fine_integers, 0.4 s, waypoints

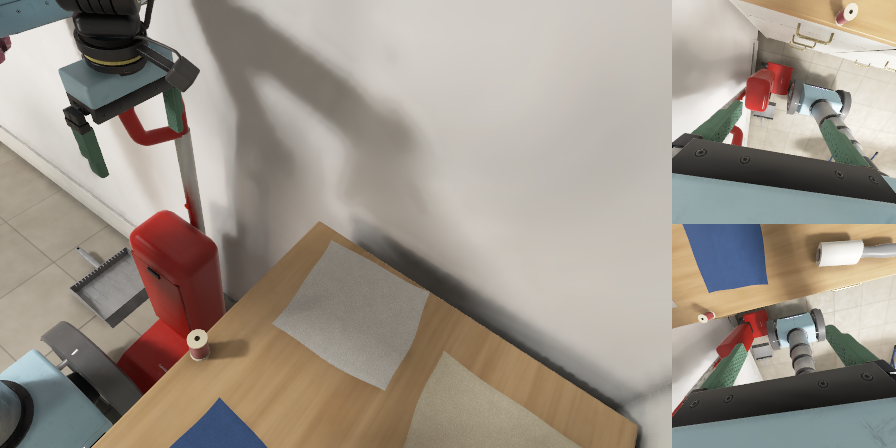R 421 28 268, 0 0 -100, 0 -100 0, 110. L 261 387 226, 0 0 -100, 0 -100 0, 110. Camera 674 137 636, -26 58 -77, 81 56 15
42087,2777,26830,31416,-9,0,11000,26142,38743,22562,31415,1,4,11000

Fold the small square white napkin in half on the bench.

42087,2777,26830,31416,-9,0,11000,28579,38813,22168,31473,137,415,8374
